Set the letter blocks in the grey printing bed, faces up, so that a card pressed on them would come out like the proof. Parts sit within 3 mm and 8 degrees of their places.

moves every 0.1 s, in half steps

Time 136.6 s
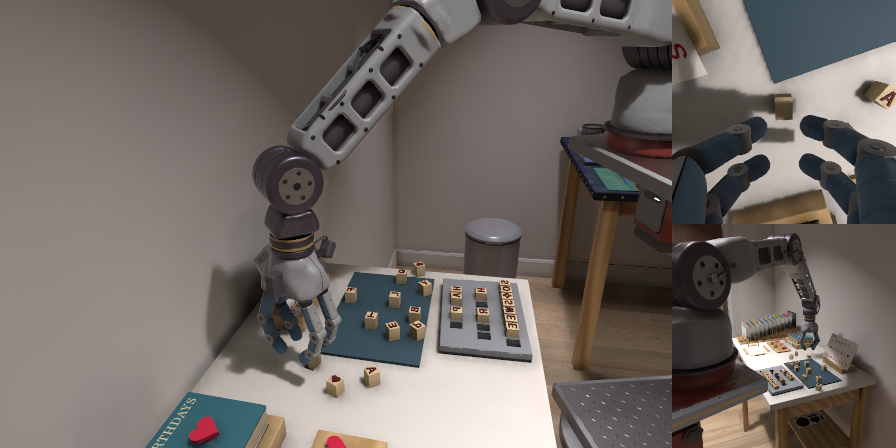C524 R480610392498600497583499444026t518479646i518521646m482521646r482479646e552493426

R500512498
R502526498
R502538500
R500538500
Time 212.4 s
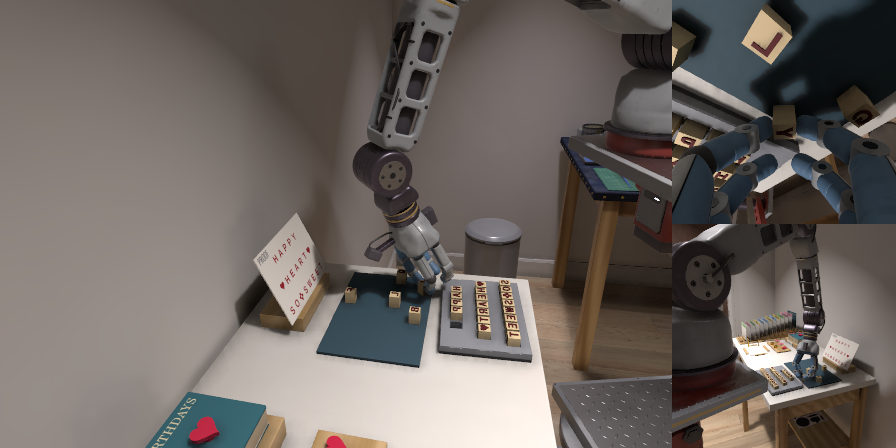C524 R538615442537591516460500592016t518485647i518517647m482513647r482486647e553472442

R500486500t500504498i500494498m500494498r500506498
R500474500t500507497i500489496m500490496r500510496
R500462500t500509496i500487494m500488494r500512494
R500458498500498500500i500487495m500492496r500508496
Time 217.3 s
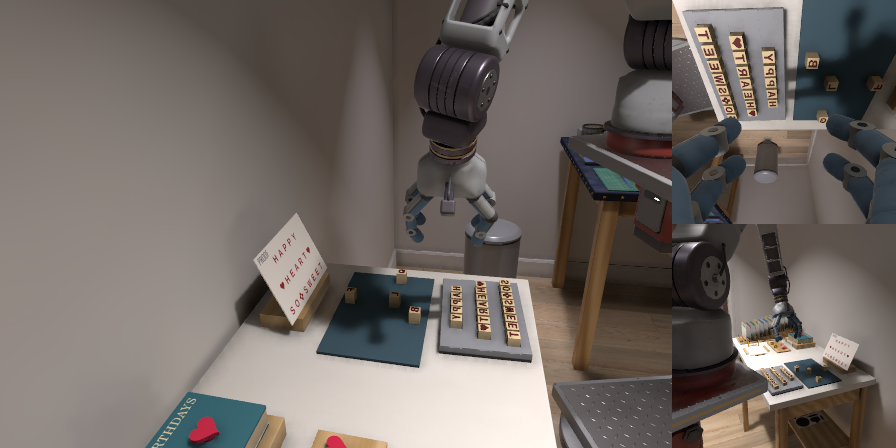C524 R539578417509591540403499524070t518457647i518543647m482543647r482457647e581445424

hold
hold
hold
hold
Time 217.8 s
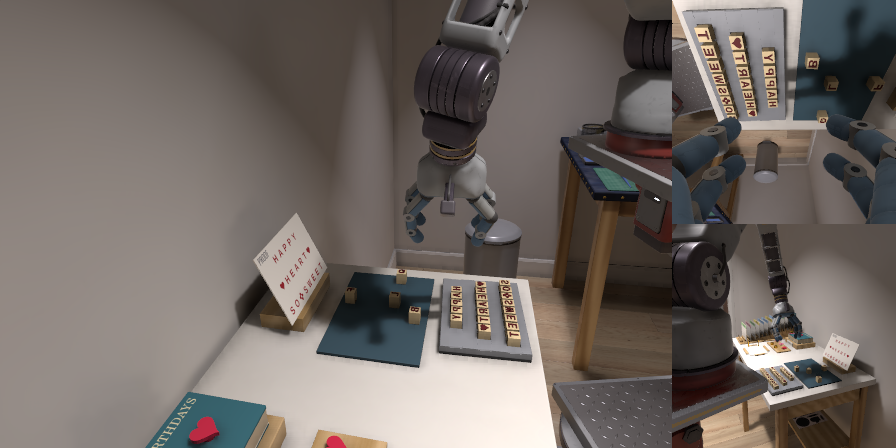C524 R539578417509591540403499524070t518457647i518543647m482543647r482457647e581445424

done
